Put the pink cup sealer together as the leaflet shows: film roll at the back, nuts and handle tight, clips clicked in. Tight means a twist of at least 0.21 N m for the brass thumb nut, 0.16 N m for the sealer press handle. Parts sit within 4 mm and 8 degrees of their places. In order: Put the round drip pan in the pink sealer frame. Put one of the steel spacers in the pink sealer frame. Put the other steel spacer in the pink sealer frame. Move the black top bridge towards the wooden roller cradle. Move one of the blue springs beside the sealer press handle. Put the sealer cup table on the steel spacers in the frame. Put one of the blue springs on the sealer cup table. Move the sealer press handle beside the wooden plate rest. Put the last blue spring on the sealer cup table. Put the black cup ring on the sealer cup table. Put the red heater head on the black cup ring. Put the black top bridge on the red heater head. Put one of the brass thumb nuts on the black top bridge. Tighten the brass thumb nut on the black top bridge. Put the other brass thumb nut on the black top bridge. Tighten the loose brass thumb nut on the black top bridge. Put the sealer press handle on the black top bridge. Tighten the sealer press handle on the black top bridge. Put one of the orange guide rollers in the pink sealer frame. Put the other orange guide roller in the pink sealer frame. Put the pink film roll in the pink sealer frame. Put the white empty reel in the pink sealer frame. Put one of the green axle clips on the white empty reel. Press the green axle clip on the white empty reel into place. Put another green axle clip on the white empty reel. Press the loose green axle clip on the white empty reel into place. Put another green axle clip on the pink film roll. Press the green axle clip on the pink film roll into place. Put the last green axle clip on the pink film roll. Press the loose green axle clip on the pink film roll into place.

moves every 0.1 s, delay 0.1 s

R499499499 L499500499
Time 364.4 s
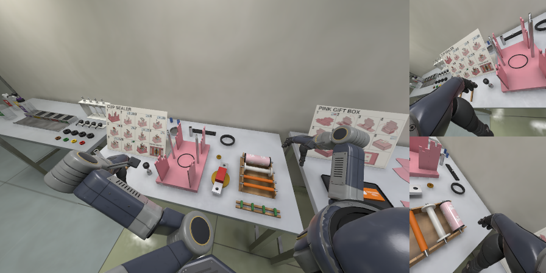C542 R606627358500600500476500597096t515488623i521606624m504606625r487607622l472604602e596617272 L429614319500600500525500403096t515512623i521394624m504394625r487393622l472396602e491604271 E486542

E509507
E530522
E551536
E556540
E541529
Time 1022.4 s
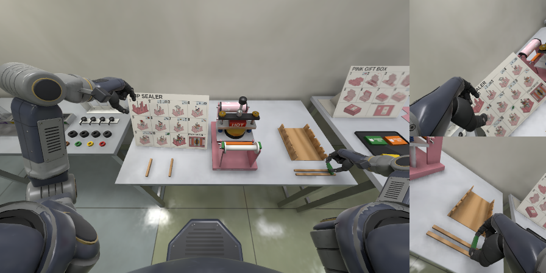C552 R646641323490600500503500600016t515524624i515566626m507544563r490542557l478541551e605613242 L432579348506597525475526407025t515481624i515425626m506457574r490460566l479461559e395600276 E500552

R461472523r500502499
R458477524
R457479525
R457479525500499500500
R457478525e504494517
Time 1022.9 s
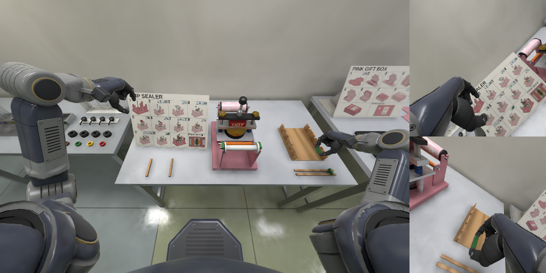C552 R624627336490600500503500600016t515524624i515566626m507545563r490543556l478542551e605613249 L433579348506597525475526407025t515481624i515425626m506457574r490460566l479461559e395600276 E500552

R457478525e505492519
R457478525e504491523
R457479525501499501500e503490526
R457479525
R458478525
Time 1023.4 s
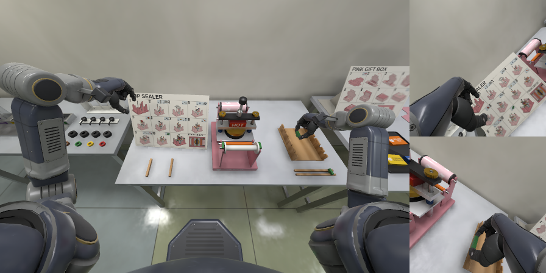C552 R601616350490599500501500600016t515524624i515566626m507545563r490543556l478542551e607608262 L432580348506597525475526407025t515481624i515425626m506457574r490460566l479461559e395600276 E500552

R458478525
R457478524
R458478524
R458478525e494477537
R457479525
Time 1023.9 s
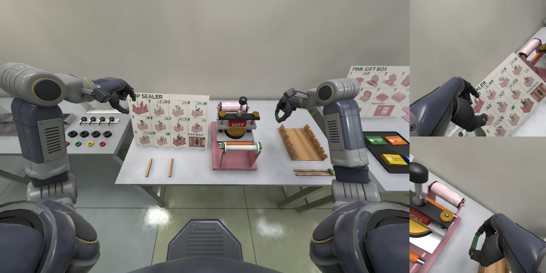C552 R577604364489599500501500600016t515524624i515566626m507545563r490543556l478542551e605598281 L433580348506597525475526407025t515481624i515425626m506457574r490460566l479461559e395600276 E500552

R457479525
R458478524
R458478524500499500500
R458479524
R458478525e474472531
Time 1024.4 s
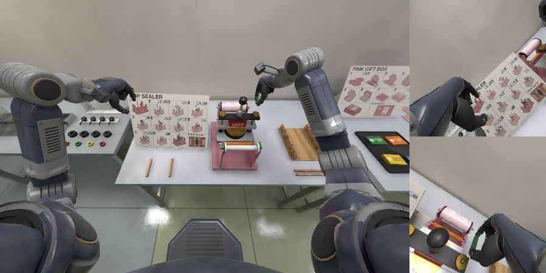C552 R554593378490599499500501600016t515524624i515566626m507545563r490543556l478542551e594585300 L433579347506597525475526407025t515481624i515425626m506457574r490460566l479461559e395600276 E500552

R458478525e472471528
R458478524
R457479524
R458483524
R463501521
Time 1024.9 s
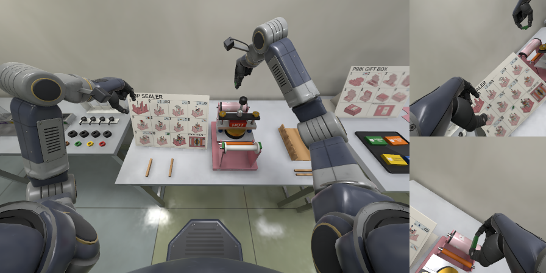C552 R530581392490599499500501600016t515524624i515566626m507545563r490543556l478542551e575570314 L433579347506597525475526407025t515481624i515425626m506457574r490460566l479461559e395600276 E500552

R471521518
R484539510
R496550502e502527494
R502552499e507528492
R502547498
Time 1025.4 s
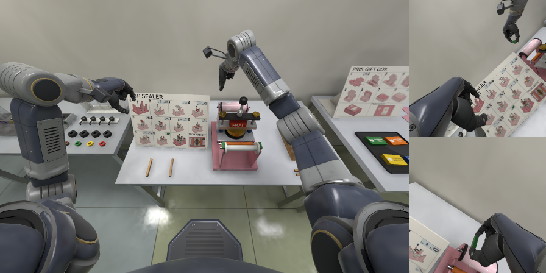C552 R519599399490599499500501600016t515524624i515566626m507545563r490543556l478542551e570578313 L433580347507597525475526407025t515481624i515425626m506457574r490460566l479461559e395600276 E500552

R501537498
R501525499
R501513499
hold
hold
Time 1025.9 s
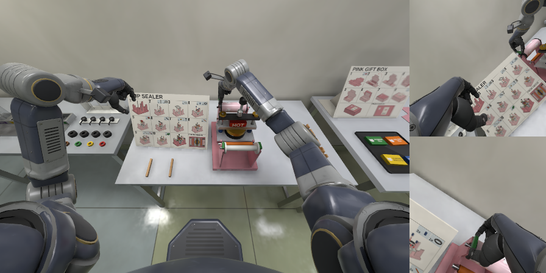C552 R520613399490599500500500600016t515524624i515566626m507545563r490543556l478542551e570585311 L433580347507597525475526407025t515481624i515425626m506457574r490460566l479461559e395600276 E500552

hold
hold
hold
R501499498t502511497i502489497
R502499498
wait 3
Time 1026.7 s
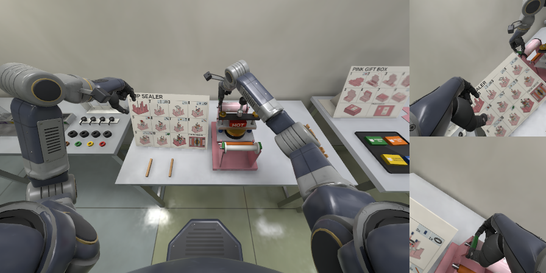C552 R520613398490599500500500600016t516524624i515566625m507545563r490543556l478542551e570585311 L433580347507597525475526407025t515481624i515425626m506457574r490460566l479461559e395600276 E500552

R500500499
R499502500
R499504501
R500505500
R502505499
R502505499
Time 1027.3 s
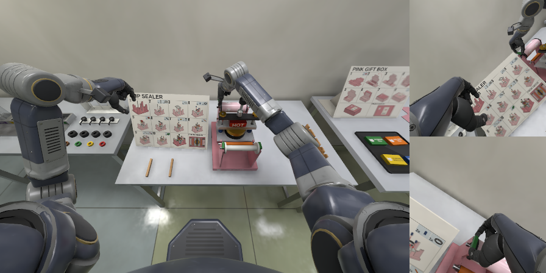C552 R519615399490599500500500600016t516524624i515566625m507545563r490543556l478542551e570586311 L433580347507597525475526407025t515481624i515425626m506457574r490460566l479461559e395600276 E500552

R502504499
R501505499
R501504499
R501502499
hold
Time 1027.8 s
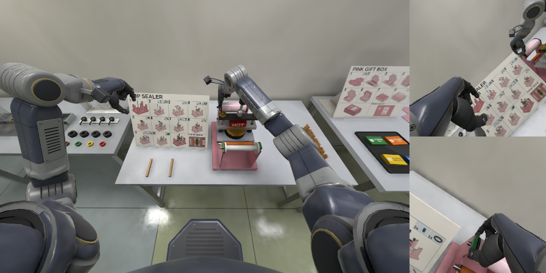C552 R520618399490599500500500600016t516524624i515566625m507545563r490543556l478542551e570587310 L433580347507597525475526407025t515481624i515425626m506457574r490460566l479461559e395600276 E500552

hold
R502500498500497500500t500509498i501490497
R504500498500496500500t500504499i500496499
R503499498500497501500t500499500i500501500
R502498498t499498500i500501500
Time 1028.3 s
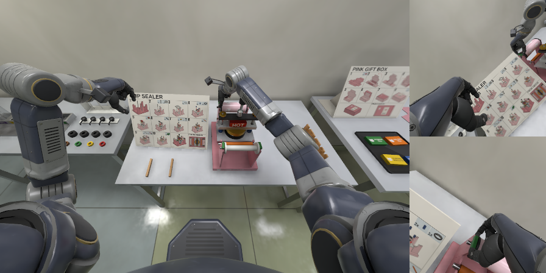C552 R520618399490599499496500600017t517524624i515567625m507545563r490543556l478542551e571588310 L433580347507597525475526407025t515481624i515425626m506457574r490460566l479461559e395600276 E500552

R502492497500502500500t499497500i500502500
R502487496500504500500t499496500i500503500
R501489492500504500500t500496500i501506500m500499504r500499502l500499501
R501495489t499499501i500505500m500499506r500498506l501498505
R501499492m499500506r500498504l500499504
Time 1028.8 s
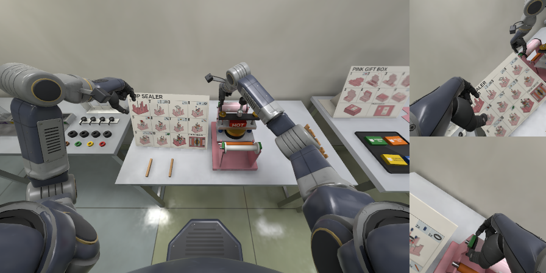C552 R521614397489599500501500600024t516519624i516573626m507544565r490543557l478541551e572588310 L433580347507597525475526407025t515481624i515425626m506457574r490460566l479461559e395600276 E500552

Rm499500506r500497504l500499503
Rm500500505r500498504l500500502 L501499499
hold
R500499499500501500500t500497500i500502500m500500502l501500502
R500501504501506500500r500500502e497495503
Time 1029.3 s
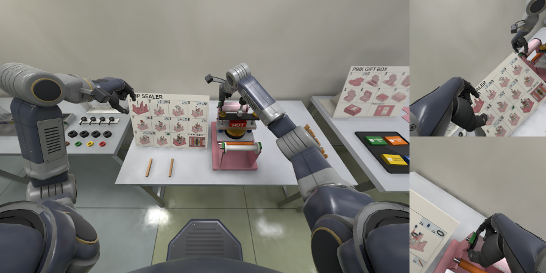C552 R521615396489599500501500600024t515520625i515575626m507544573r490539564l478540556e572588310 L433580347507597525475526407025t515481624i515425626m506457574r490460566l479461559e395600276 E500552

R500503508501510500500i500501500l500500502
R501508505500507500500r500501501l500500502
R501511501500503500500r500501501
R501508499
Rl501499501
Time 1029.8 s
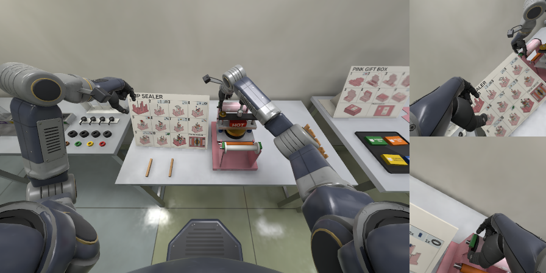C552 R521618398489599501511500599028t515517625i515576626m506544574r490540566l478540559e570587310 L433579347507597525475526407025t515481624i515425626m506457574r490460566l479461559e395600276 E500552

hold
hold
Rt500504500
Rt500513500
hold
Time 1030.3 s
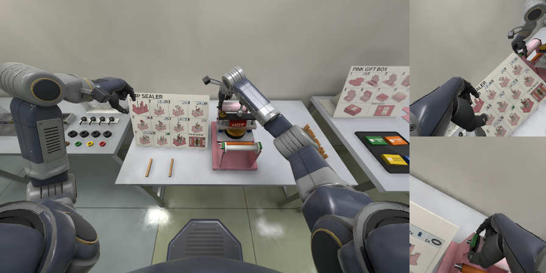C552 R521618398490599501511500599026t515519625i515576626m506544574r490540566l479539560e570588310 L433579347507597525475526407025t515481624i515425626m506457574r490460566l479461559e395600276 E500552

Rt500506500i500498500
Rt500501499i500493499r500500499l500500499
Rt500503498i501490499m500500497r500500497l500500497
Rt500502498i501493499
Rt500506499i501491499m500500497r500500497l501500497
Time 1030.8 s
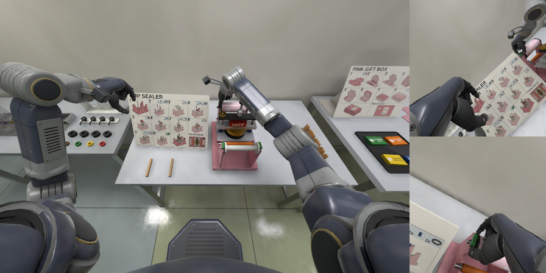C552 R521618398490599501511500599018t516526624i515574625m506544572r490540564l479539558e570587310 L433579347507597525475526407025t515481624i515425626m506457574r490460566l479461559e395600276 E500552

Rt500506499m500500497r500500497l501501497
Rm500500497
Rm500500497r500501498l500501498
hold
R500499499
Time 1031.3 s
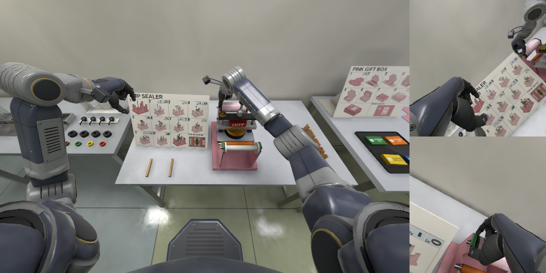C552 R521618398490599502511499599016t516527624i516572625m506544568r490541561l479540554e570587310 L433579347507597525475526407025t515481624i515425626m506457574r490460566l479461559e395600276 E500552

R500497498
Ri500494499m500500501l500500501
R501499499t501507499i500493499m500500499r499501499l500501500
Rt501505499i500494499l500501499
Rm500501498r500501498
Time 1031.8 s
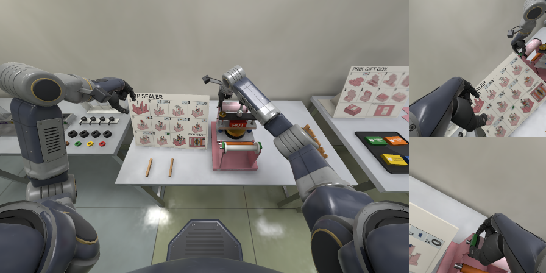C552 R521617398490599501511500599015t515528624i515571625m506544567r490541560l478541554e570587310 L433579347507597525475526407025t515481624i515425626m506457574r490460566l479461559e395600276 E500552

R501498499
R501492499
R500486499
R500488499
R501494498
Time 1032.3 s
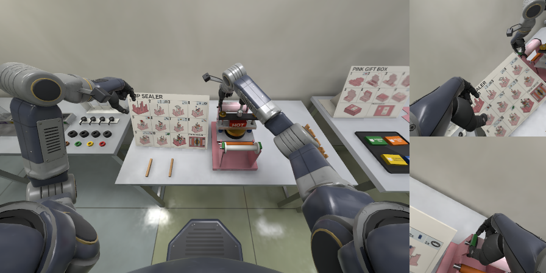C552 R521614398489599501511500599015t516527624i515571625m506545565r490542558l478541553e570585311 L433579347507597525475526407025t515481624i515425626m506457574r490460566l479461559e395600276 E500552

hold
hold
hold
R500500499500499500500
R500500499500497501500
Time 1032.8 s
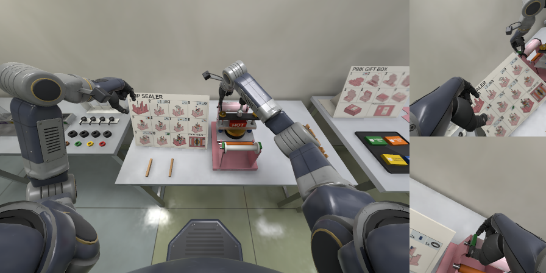C552 R521613398490599501511500599015t516527624i515571625m506545565r490542558l478541553e570585311 L433579347507597525475526407025t515481624i515425626m506457574r490460566l479461559e395600276 E500552

R500500499500495501500
R501500499500494500500
R501501500501494500500
R501503500501496501500
R501504499500497501500
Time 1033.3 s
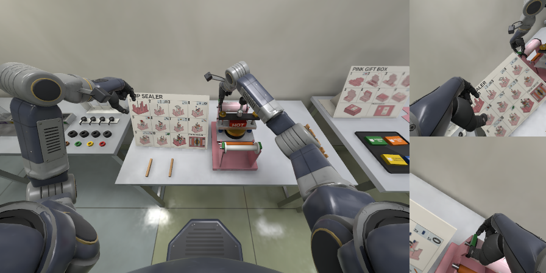C552 R520614399488599501501499600015t516527624i515571625m506545565r490542558l478541553e571586310 L433579347507597525475526407025t515481624i515425626m506457574r490460566l479461559e395600276 E500552

R502504499
R502505499
R502505498
R501505498
R501504499
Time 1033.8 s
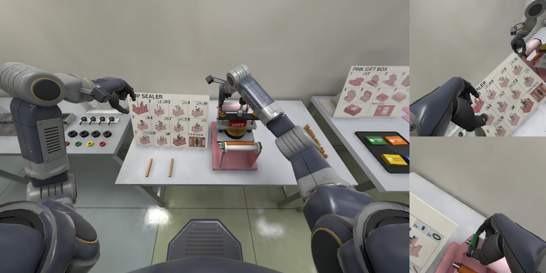C552 R521617398488599500500500600015t516527624i515571625m506545565r490542558l478541553e572588310 L433579347507597525475526407025t515481624i515425626m506457574r490460566l479461559e395600276 E500552

R501502499
Rt499507499i501494499
Rt499508498i501492498m500500499r500501499l500500499
Rt499510498i501491498m500500498r500501498
R501501499t500507498i501494499m500500499r500500499
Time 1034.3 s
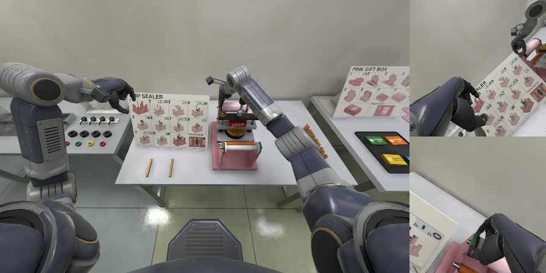C552 R521618399488599500500500600016t516527624i515570625m506545565r490543557l478541552e572588310 L433579347507597525475526407025t515481624i515425626m506457574r490460566l479461559e395600276 E500552

R501501499500497500500t500502500i500499500m500500501r500499501
R501500499500495500500t500499500i500501500l500500501
Rt500497500i500503500
R501498498t500496500i500504500
R501492497500502500500
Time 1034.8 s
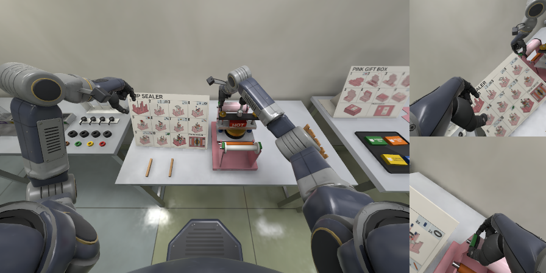C552 R521618398488599500495500600020t516524624i515573625m506545565r490542558l478541553e572588309 L433579347507597525475526407025t515481624i515425626m506457574r490460566l479461559e395600276 E500552

R500488495500504500500t499497500i500501500
R499491492t499497500i500499500m500499504r500499503l501498503
R499496491500501500500t499497500i500499500m500500506r500498503
R500499494m500499507r500498504l500500502
Rr500499503l500500502
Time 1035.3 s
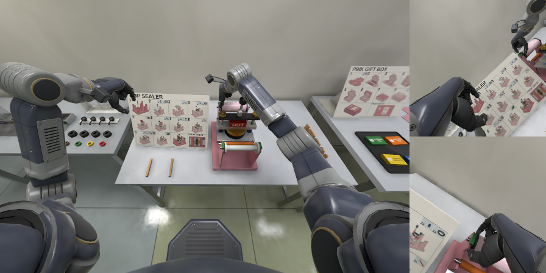C552 R520614396488599500499500600024t515520624i515574625m506544571r490540562l479539556e573588309 L433579347507597525475526407025t515481624i515425626m506457574r490460566l479461559e395600276 E500552

Rm500500502
Rm500500501r500500502l500500502
R500499496m500500501r500500502l500500502e503498500
R499500490
R499501487r500501501l501499502
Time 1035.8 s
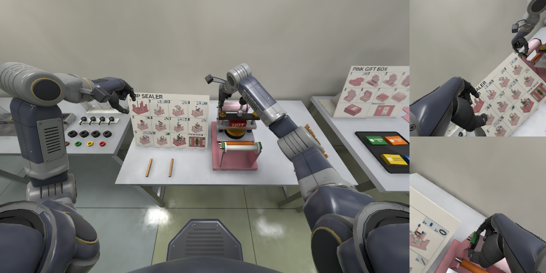C552 R520614394488599500499500600024t515520624i515574625m506543574r490539565l478540559e574588309 L433579347507597525475526407025t515481624i515425626m506457574r490460566l479461559e395600276 E500552

R500504490
R500506496
R500507499
R501509499
R501511499i500501501
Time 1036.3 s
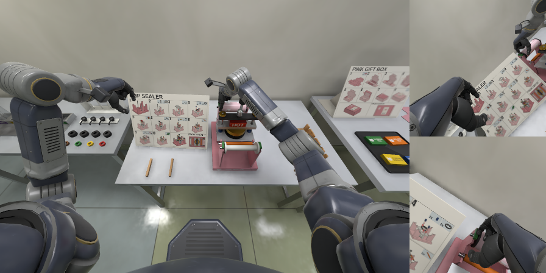C552 R520616392488599502499498600024t515520624i515573625m506543574r491540566l479539560e575591308 L433579348507597525475526407025t515481624i515425626m506457574r490460566l479461559e395600276 E500552

R501512499
R501513498i500502501
R501513498i500503501
hold
hold
R500490498t500494500i501510501
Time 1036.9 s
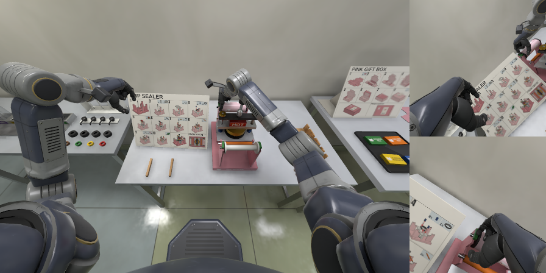C552 R520616393488599503499497600023t515520624i515573625m506543574r491540566l479539560e575591308 L433579348507597525475526407025t515481624i515425626m506457574r490460566l479461559e395600277 E500552

R500467498t500491500i501516501
R500448500i500510500e497470513
R500444497t500495500i499502499e497466513
R501444497e496466511
R502446497i500498500
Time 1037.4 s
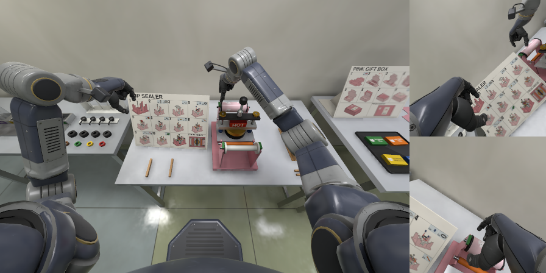C552 R520595392488599500499500600038t515511624i515585625m506543574r491540566l479539560e574577313 L433579347507597525475526407025t515481624i515425626m506457574r490460566l479461559e395600276 E500552

R505447497
R510450495
R523462488
R536476481
R543496477e533509487
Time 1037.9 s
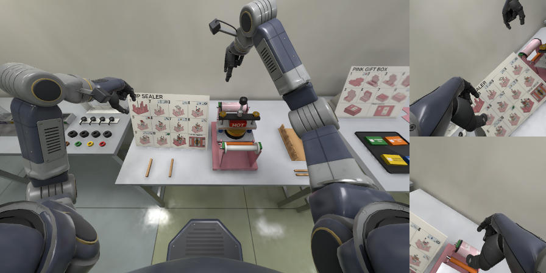C552 R527571388488599500499500600039t515510624i515584626m506543574r491540566l479539560e578566314 L433580347507597525475526407025t515481624i515425626m506457574r490460566l479461559e395600276 E500552

R545514477e536520482
R544524478e534528478
R542526478e530529476
R541526478e527528474
R541526478
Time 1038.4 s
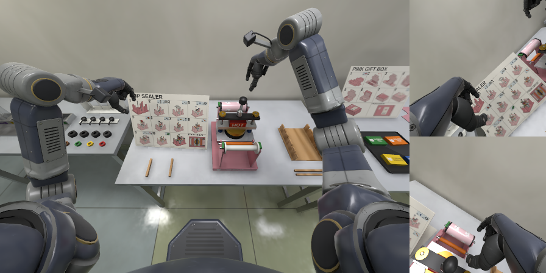C552 R550579376488599500500500600039t515510624i515584626m506543574r491540566l479539560e596580301 L433579347507597525475526407025t515481624i515425626m506457574r490460566l479461559e395600276 E500552

R541526478
R541526478
R541527479
R541526479e513522467
R541526478e511520466
